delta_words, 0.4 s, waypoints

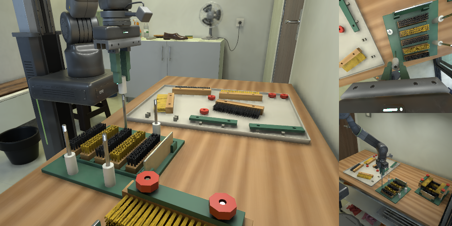R -121 138 574, 0 100 0, -53 0 -85, 19. Base. Camera 301, 0 38 92, 100 1 0

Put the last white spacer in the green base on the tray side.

R right 1 down 14 tipaway 0 close 8
